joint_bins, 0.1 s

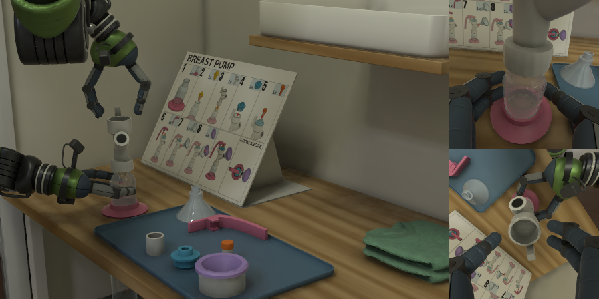R joints -44 33 68 -41 -101 -92, 543 129 1017, 2 1 -100, -62 79 -1, 59, tips 0 -39 145, 12 38 146, -12 38 146. L joints 8 -4 62 92 -63 -20, 543 132 853, 92 -28 -28, -29 -96 -1, 43, tips 0 30 144, 12 -30 146, -12 -30 146. Torso joints 764. Base. Camera -460 -938 1334, 75 60 -27, 62 -79 -2

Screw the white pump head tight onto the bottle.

128 129 128 130 128 126 122 128 128 128 128 128 128 128 128 128 128 128 128 128 128 128 58 128 128 128 128 128 128 128 128 128 128 128 128 128
